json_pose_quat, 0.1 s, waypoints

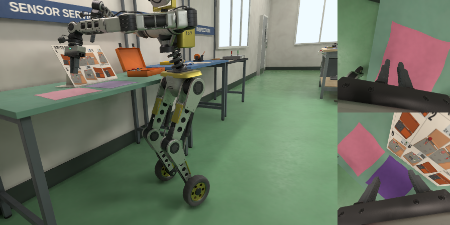R 380 -331 1103, 29 -6 -95, -20 -98 0, 70. L 567 -60 939, 22 10 -97, 37 -93 -1, 20. Base. Camera 779 1108 1011, -53 -80 -28, -83 56 -5
{"right": {"position": [0.380, -0.331, 1.103], "rotation": [0.016, 0.984, -0.097, 0.150], "gripper": 0.070}, "left": {"position": [0.567, -0.060, 0.939], "rotation": [0.028, -0.974, -0.189, -0.120], "gripper": 0.020}, "base": [0.000, 0.000, 0.000]}

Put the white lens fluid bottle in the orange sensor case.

{"right": {"position": [0.381, -0.330, 1.103], "rotation": [0.017, 0.983, -0.102, 0.149]}, "left": {"position": [0.568, -0.061, 0.940], "rotation": [0.026, -0.974, -0.189, -0.121]}, "base": [0.000, 0.000, -0.046]}
